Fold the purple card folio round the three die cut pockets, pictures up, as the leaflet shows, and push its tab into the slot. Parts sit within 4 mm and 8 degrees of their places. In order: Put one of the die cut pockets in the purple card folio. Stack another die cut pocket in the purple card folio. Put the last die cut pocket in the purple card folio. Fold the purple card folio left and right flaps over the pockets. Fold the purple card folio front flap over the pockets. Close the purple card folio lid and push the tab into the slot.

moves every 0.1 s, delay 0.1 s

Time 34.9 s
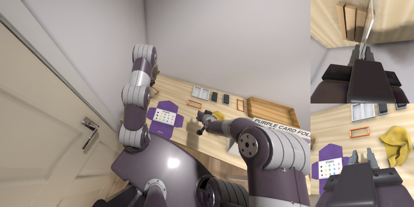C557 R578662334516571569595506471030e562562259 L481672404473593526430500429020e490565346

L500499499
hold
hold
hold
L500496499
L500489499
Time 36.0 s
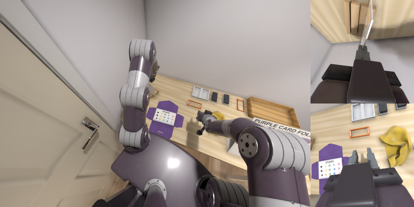C557 R578662334516571569595506471030e562562259 L484658404481592535430513429002e488555338

L512481500512500488500
L512482500512500487500
L512482500512500487500
L509486499509500490500
L505493498504500495500
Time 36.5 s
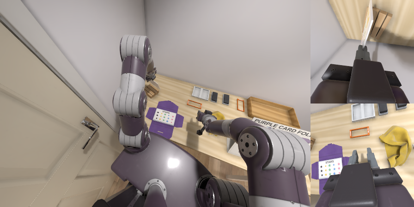C557 R578662334516571569595506471030e562562259 L489650405499585553436540435002e484549329

hold
hold
hold
L509498497506508498500
L519498495511516495500
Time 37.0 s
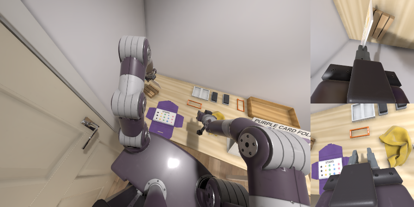C557 R578662334516571569595506471030e562562258 L491650405503583556433543439002e484551325

L522499492513519494500
L528499491513524493500
L539499489513532492500e494514495
L546500486513538491500
L547501482511540489500
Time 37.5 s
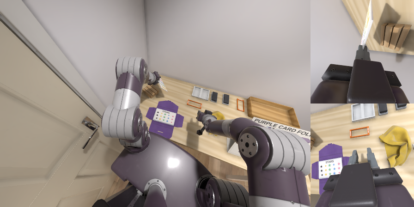C557 R578662334516571569595506471030e562562259 L509650401544565561422562491002e481560319

L545502476508540489500
L540504470505541489500
L533508464502542490500
L523512459500542492500
L514514456498542494500
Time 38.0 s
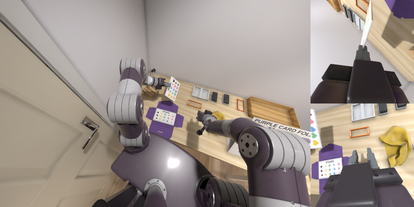C557 R578662334516571569595506471030e562562259 L529654384586550514450572548002e479571333

L506515453496543497500
L499516454495542500500
L494516456495542503500
L491516458494542505500
L489515462494541508500
